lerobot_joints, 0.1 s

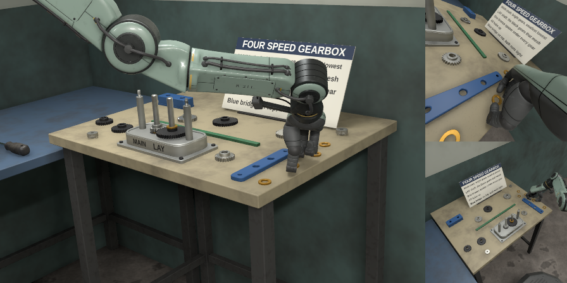R joints 46 39 41 38 -80 -81, 588 -343 -3, -6 10 -99, 86 51 0, 17, tips 22 31 129, 23 81 131, 8 52 89, -13 48 79. Torso joints 690. Base. Camera -426 -1104 494, 67 67 -32, 69 -72 -6
{"j1.pos": 46.3, "j2.pos": 39.5, "j3.pos": 41.2, "j4.pos": 38.1, "j5.pos": -80.4, "j6.pos": -81.3, "grip.pos": 15, "thumb_x.pos": 21.8, "thumb_y.pos": 31.0, "thumb_z.pos": 128.7, "index_x.pos": 22.8, "index_y.pos": 81.4, "index_z.pos": 130.6, "middle_x.pos": 8.2, "middle_y.pos": 52.3, "middle_z.pos": 89.2, "ring_x.pos": -13.3, "ring_y.pos": 48.1, "ring_z.pos": 79.3, "t1.pos": 690.1, "forward.pos": 0.0, "left.pos": 0.0, "turn_left.pos": 0.0}

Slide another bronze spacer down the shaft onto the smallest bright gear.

{"j1.pos": 46.3, "j2.pos": 39.4, "j3.pos": 41.1, "j4.pos": 38.0, "j5.pos": -80.4, "j6.pos": -81.3, "grip.pos": 9, "thumb_x.pos": 22.8, "thumb_y.pos": 36.0, "thumb_z.pos": 128.7, "index_x.pos": 23.8, "index_y.pos": 76.4, "index_z.pos": 130.6, "middle_x.pos": 8.2, "middle_y.pos": 52.3, "middle_z.pos": 89.4, "ring_x.pos": -13.3, "ring_y.pos": 48.4, "ring_z.pos": 78.8, "t1.pos": 690.0, "forward.pos": -0.1, "left.pos": 0.0, "turn_left.pos": 0.0}
